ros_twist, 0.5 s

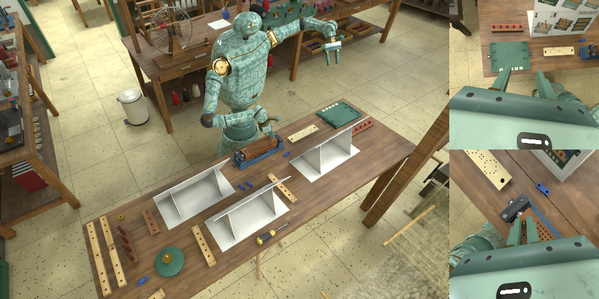R 453 -175 116, 30 33 -89, 72 -69 -2, 11. L 460 395 362, 50 -28 -82, -50 -86 -1, 50. Base. Camera 1115 -1138 1279, -51 43 -74, 70 72 -6

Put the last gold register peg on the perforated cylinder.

right_twist: {linear: {x: 0.001, y: 0.000, z: -0.021}, angular: {x: 0.00, y: 0.00, z: 0.00}}
right_gripper: {position: 0.007}
left_twist: {linear: {x: 0.000, y: 0.000, z: 0.000}, angular: {x: 0.00, y: 0.00, z: 0.00}}
left_gripper: {position: 0.050}
cmd_vel: {linear: {x: 0.000, y: 0.000}, angular: {z: 0.000}}
